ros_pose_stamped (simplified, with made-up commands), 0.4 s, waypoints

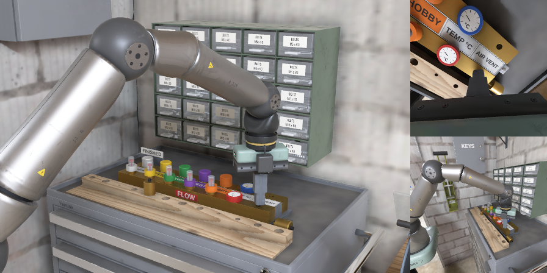R 606 -193 47, 0 -1 -100, 66 -75 1, 0. Camera -329 -656 493, 81 52 -28, 54 -84 0
pose: {position: {x: 0.6062, y: -0.1926, z: 0.0466}, orientation: {x: 0.936, y: 0.352, z: 0.001, w: 0.004}}
gripper: {position: 0.0000}

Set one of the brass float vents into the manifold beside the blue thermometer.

pose: {position: {x: 0.6063, y: -0.1926, z: 0.0466}, orientation: {x: 0.991, y: 0.133, z: 0.000, w: 0.004}}
gripper: {position: 0.0034}
